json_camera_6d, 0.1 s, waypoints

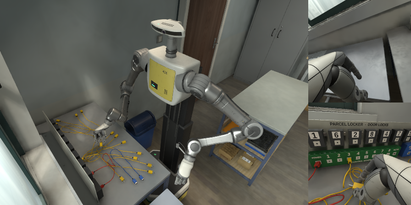R -376 292 1337, 6 99 13, -98 9 -18, 3, tips 16 36 134, 18 64 135, 7 48 68, -11 47 60. L 135 452 1114, -21 74 64, 30 -57 76, 18, tips 15 -27 135, 16 -75 136, 7 -47 80, -11 -43 72. Base. Camera 1146, 4 -79 -61
{"right": {"position": [-0.376, 0.292, 1.337], "rotation": [0.185, 0.121, -0.975, -0.981, 0.087, -0.176], "gripper": 0.003, "thumb": [0.016, 0.036, 0.134], "index": [0.018, 0.064, 0.135], "middle": [0.007, 0.048, 0.068], "ring": [-0.011, 0.047, 0.060]}, "left": {"position": [0.135, 0.452, 1.114], "rotation": [-0.930, -0.352, 0.106, 0.303, -0.569, 0.765], "gripper": 0.018, "thumb": [0.015, -0.027, 0.135], "index": [0.016, -0.075, 0.136], "middle": [0.007, -0.047, 0.080], "ring": [-0.011, -0.043, 0.072]}, "base": [0.000, 0.000, 0.000]}

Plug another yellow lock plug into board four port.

{"right": {"position": [-0.396, 0.294, 1.329], "rotation": [-0.024, 0.126, -0.992, -0.998, -0.064, 0.016], "gripper": 0.000, "thumb": [0.021, 0.069, 0.119], "index": [0.023, 0.031, 0.119], "middle": [0.007, 0.048, 0.068], "ring": [-0.011, 0.047, 0.060]}, "left": {"position": [0.135, 0.452, 1.114], "rotation": [-0.930, -0.352, 0.106, 0.303, -0.569, 0.765], "gripper": 0.018, "thumb": [0.015, -0.027, 0.135], "index": [0.016, -0.074, 0.136], "middle": [0.006, -0.047, 0.081], "ring": [-0.011, -0.043, 0.072]}, "base": [0.000, -0.001, -0.001]}
